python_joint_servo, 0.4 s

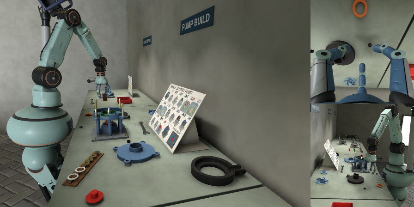R joints -41 15 125 -6 36 -19, 292 255 993, 1 0 -100, 42 91 1, 62, tips 0 -40 146, 33 19 146, -33 19 146. Torso joints 312. Base. Camera 282 -1247 1258, 27 94 -22, 96 -27 1
arm.servo_j([-0.717, 0.269, 2.177, -0.108, 0.621, -0.331])
arm.gripper.move(0.062)
arm.move_thumb(0.000, -0.040, 0.146)
arm.move_index(0.033, 0.019, 0.146)
arm.move_middle(-0.033, 0.019, 0.146)
torso.move(0.312)
base.move(0.000, 0.000, 0.000)

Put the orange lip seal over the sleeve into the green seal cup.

arm.servo_j([-0.828, 0.300, 2.418, -0.180, 0.362, -0.128])
arm.gripper.move(0.067)
arm.move_thumb(0.000, -0.041, 0.147)
arm.move_index(0.036, 0.021, 0.147)
arm.move_middle(-0.036, 0.021, 0.147)
